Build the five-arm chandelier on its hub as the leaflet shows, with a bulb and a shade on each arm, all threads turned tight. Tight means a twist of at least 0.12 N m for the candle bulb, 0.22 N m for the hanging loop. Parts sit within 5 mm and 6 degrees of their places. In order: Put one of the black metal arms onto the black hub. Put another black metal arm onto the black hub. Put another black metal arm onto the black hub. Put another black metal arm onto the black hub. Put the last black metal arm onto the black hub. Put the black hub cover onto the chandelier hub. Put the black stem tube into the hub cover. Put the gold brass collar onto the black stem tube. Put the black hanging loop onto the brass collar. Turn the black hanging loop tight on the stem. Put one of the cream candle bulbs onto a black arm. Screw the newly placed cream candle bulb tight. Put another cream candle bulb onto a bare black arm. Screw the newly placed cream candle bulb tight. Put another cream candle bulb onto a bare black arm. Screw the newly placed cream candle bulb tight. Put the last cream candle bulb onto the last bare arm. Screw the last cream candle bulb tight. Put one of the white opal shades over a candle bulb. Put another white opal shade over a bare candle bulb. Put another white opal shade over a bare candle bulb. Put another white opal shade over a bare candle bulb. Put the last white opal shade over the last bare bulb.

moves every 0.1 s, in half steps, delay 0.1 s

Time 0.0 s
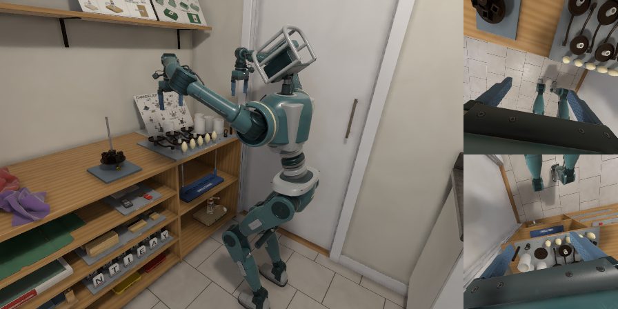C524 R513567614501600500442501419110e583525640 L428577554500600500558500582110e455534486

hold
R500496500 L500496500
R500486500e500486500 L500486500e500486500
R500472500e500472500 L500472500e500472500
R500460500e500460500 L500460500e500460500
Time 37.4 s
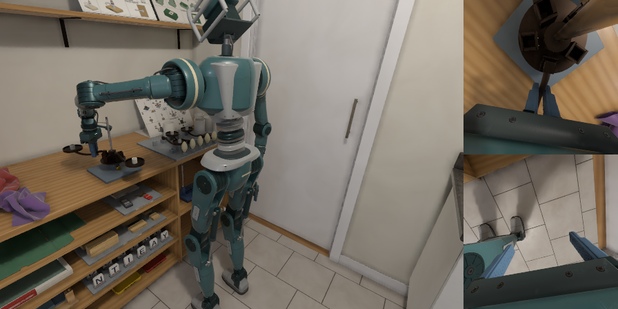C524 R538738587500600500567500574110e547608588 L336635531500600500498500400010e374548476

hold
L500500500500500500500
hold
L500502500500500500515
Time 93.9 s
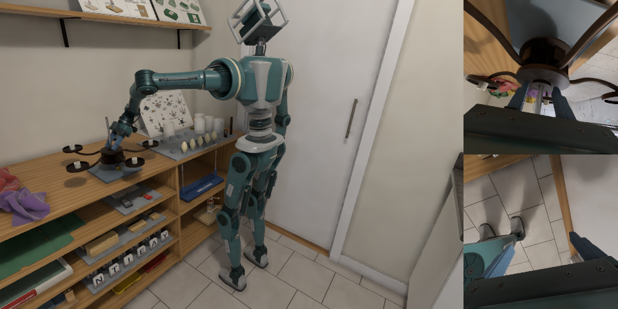C524 R576738637500600500567500574110e585608639 L357623529461574445582500442048e414540510

L499500502
L503496504
L506488510
L515470519
L522452528
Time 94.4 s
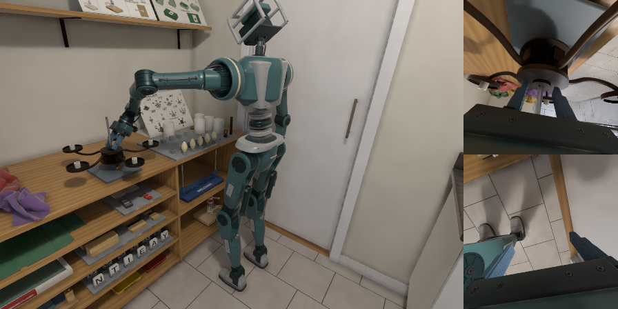C524 R576738637500600500567500574110e585608639 L357621530461574445582500442048e414539509

L525442535
L525440536498500499488
L520452528
L514470518
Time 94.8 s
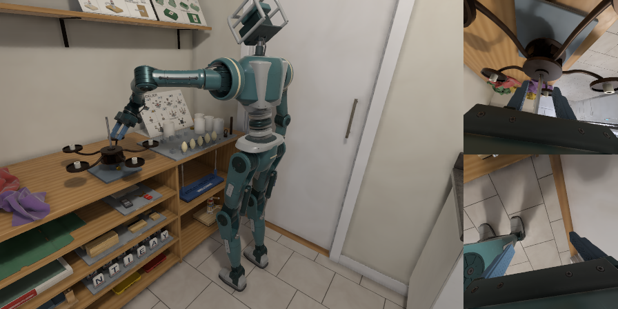C524 R576738637500600500567500574110e585608639 L362609537461574445581500442039e415535509

L507486508
hold
hold
hold
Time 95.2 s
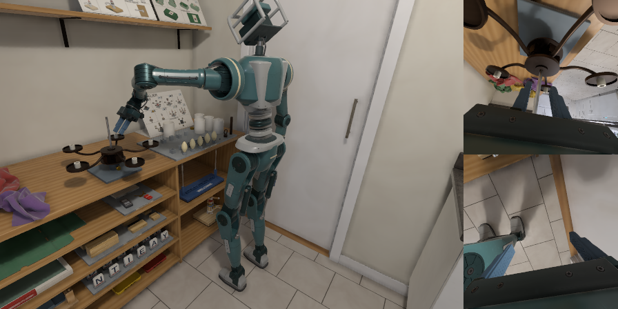C524 R576738637500600500567500574110e585608639 L364606539461574445581499442036e415534509

L500500500 B500500498
B498499491
B496497479
B494495466
B492493454
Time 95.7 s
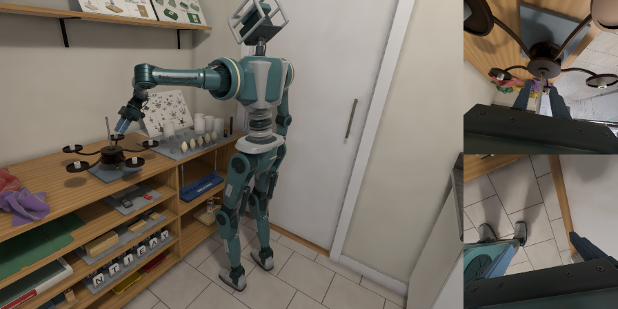C524 R580738635500600500570500571110e591608636 L364607546459574446579499439036e413534516

B490492445
B488491436
B486490429
B485489424
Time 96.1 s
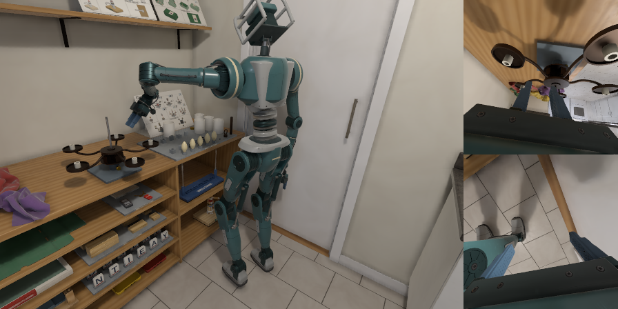C524 R598738626500600500581500559110e610608624 L369606575451574454567499426036e413534538

B485489422
B485490422
B486490424
B486490426
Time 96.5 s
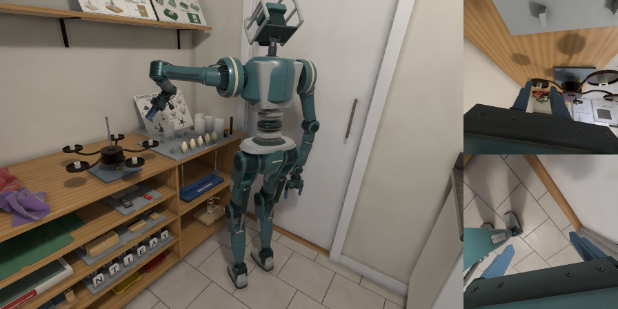C524 R618738609500600500592500538110e629608604 L384606612441574466549499413036e418534566

B488491433
B489492440
B491493450
B493494461
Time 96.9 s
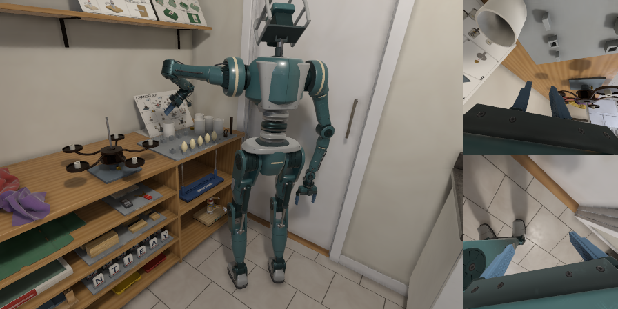C524 R632738592500600500598500520110e641608586 L403606639436574478531499405036e426534587

B495496472
B497498485
hold
hold
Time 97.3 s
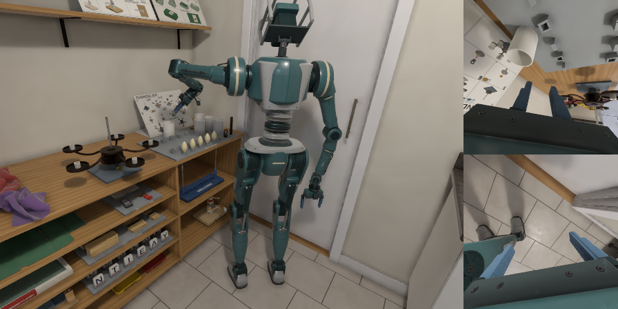C524 R636738585500600500599500513110e644608580 L411606649435574483524499403036e430534593

hold
hold
hold
L513500504499502497500
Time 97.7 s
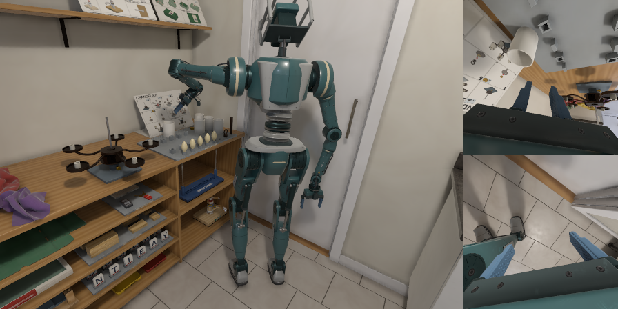C524 R636738585500600500599500513110e644608581 L411606648435574483524499403036e430534593

L532502511497506492500
L563504522493512483500
L589508532491518478500
L611508541491524473500
